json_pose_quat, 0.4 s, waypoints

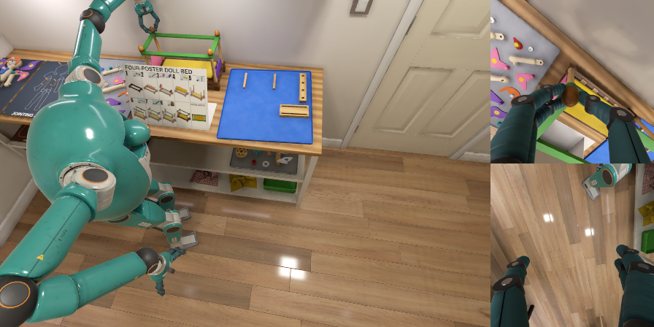R 112 -456 64, 1 1 -100, 64 77 1, 126, tips 0 -75 146, 12 74 147, -12 74 147. L 323 753 244, 1 -1 -100, 100 7 1, 15, tips 0 16 145, 12 -17 146, -12 -16 146. Base. Camera 365 -686 1024, 14 49 -86, 93 -36 -5
{"right": {"position": [0.112, -0.456, 0.064], "rotation": [0.002, 0.342, 0.940, 0.005], "gripper": 0.126, "thumb": [0.000, -0.075, 0.146], "index": [0.012, 0.074, 0.147], "middle": [-0.012, 0.074, 0.147]}, "left": {"position": [0.323, 0.753, 0.244], "rotation": [0.005, 0.682, 0.731, -0.001], "gripper": 0.015, "thumb": [0.000, 0.016, 0.145], "index": [0.012, -0.017, 0.146], "middle": [-0.012, -0.016, 0.146]}, "base": [0.000, 0.000, 0.000]}

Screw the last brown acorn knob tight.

{"right": {"rotation": [0.002, 0.335, 0.942, 0.003]}, "left": {"position": [0.322, 0.755, 0.245], "rotation": [0.005, 0.653, 0.757, -0.001], "gripper": 0.002, "thumb": [0.000, 0.017, 0.145], "index": [0.012, -0.018, 0.146], "middle": [-0.012, -0.017, 0.146]}}
